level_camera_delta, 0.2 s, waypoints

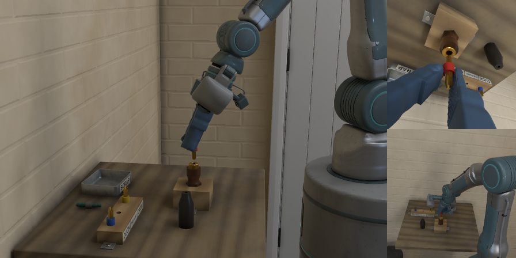R -7 309 1051, -41 90 -14, 7 -12 -99, 14. Camera 449, 0 25 97, 100 0 0

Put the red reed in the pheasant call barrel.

R497509499503501488495
